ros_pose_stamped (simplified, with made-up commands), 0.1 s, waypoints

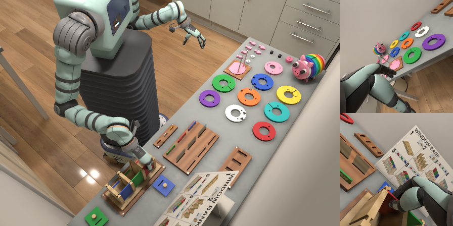R 317 -465 100, 6 -2 -100, 89 -45 6, 1, tips 13 32 105, 19 45 106, 4 47 105. L 341 216 139, 0 0 -100, -100 0 0, 81, tips 13 10 103, 18 -89 104, 3 -90 105. Base. Camera 535 -814 1023, -18 54 -82, 96 28 -3
right_pose: {position: {x: 0.3167, y: -0.4648, z: 0.0997}, orientation: {x: 0.850, y: 0.526, z: 0.019, w: 0.022}}
right_gripper: {position: 0.0010}
right_thumb: {thumb_x: 0.0126, thumb_y: 0.0322, thumb_z: 0.1048}
right_index: {index_x: 0.0186, index_y: 0.0451, index_z: 0.1063}
right_middle: {middle_x: 0.0036, middle_y: 0.0465, middle_z: 0.1049}
left_pose: {position: {x: 0.3412, y: 0.2160, z: 0.1391}, orientation: {x: 0.707, y: -0.707, z: -0.001, w: 0.000}}
left_gripper: {position: 0.0806}
left_thumb: {thumb_x: 0.0127, thumb_y: 0.0103, thumb_z: 0.1033}
left_index: {index_x: 0.0178, index_y: -0.0890, index_z: 0.1043}
left_middle: {middle_x: 0.0034, middle_y: -0.0895, middle_z: 0.1052}
base: {forward: 0.0000, left: 0.0000, turn_left: 0.000}

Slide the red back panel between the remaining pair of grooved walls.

right_pose: {position: {x: 0.3169, y: -0.4654, z: 0.1011}, orientation: {x: 0.850, y: 0.526, z: 0.019, w: 0.022}}
right_gripper: {position: 0.0082}
right_thumb: {thumb_x: 0.0124, thumb_y: 0.0281, thumb_z: 0.1047}
right_index: {index_x: 0.0188, index_y: 0.0483, index_z: 0.1053}
right_middle: {middle_x: 0.0036, middle_y: 0.0496, middle_z: 0.1038}
left_pose: {position: {x: 0.3410, y: 0.2158, z: 0.1392}, orientation: {x: 0.707, y: -0.707, z: 0.000, w: 0.001}}
base: {forward: 0.0003, left: 0.0004, turn_left: 0.001}
